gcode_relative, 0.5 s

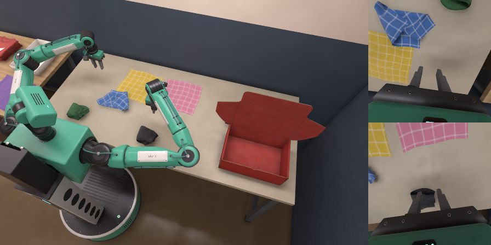R 418 -384 972, 0 1 -100, 1 -100 -1, 38. L 619 92 997, -1 1 -100, 0 100 1, 36. Base. Camera -249 -738 2019, 52 15 -84, 30 -95 1

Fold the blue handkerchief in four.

T1 G91 G1 X0.1 Y0.3 Z0.1
T2 G91 G1 X-18.0 Y-33.6 Z-72.4 A-0.2 B0.1 C1.3 S30.5
